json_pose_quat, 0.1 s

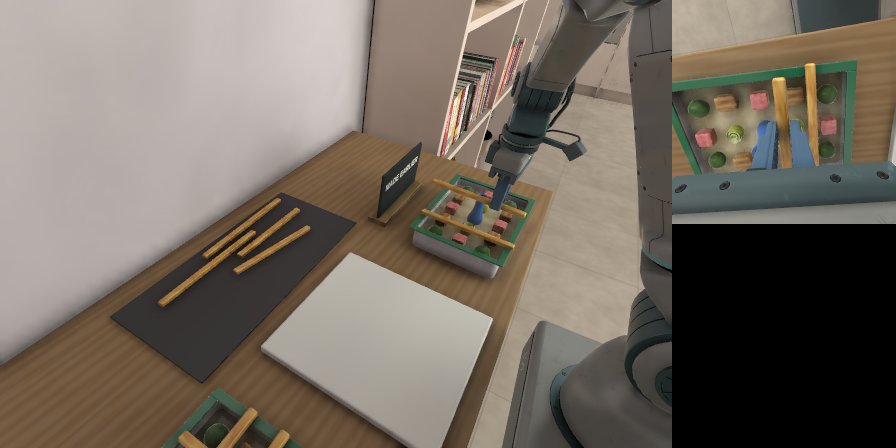R 294 -324 117, 0 0 -100, 12 99 0, 12. Base. Camera 278 387 537, 37 -70 -62, -87 -49 4
{"arm": {"position": [0.294, -0.324, 0.117], "rotation": [0.001, 0.059, 0.998, -0.001], "gripper": 0.012}, "base": [0.000, 0.000, 0.000]}

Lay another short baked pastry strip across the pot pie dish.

{"arm": {"position": [0.288, -0.330, 0.089], "rotation": [-0.001, 0.046, 0.999, -0.004], "gripper": 0.010}}
